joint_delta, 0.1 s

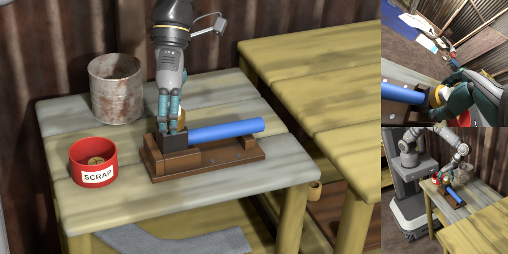R joints -23 36 -7 78 -20 94 140, 471 58 98, 0 0 -100, -49 -87 -1, 56, tips 12 5 104, 20 73 105, 5 74 105. Torso joints 340. Base. Camera 214 -709 666, 29 76 -59, 94 -35 1

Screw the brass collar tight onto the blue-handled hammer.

R476381526683355312307501t500499500i500500500m500500500 B500500500
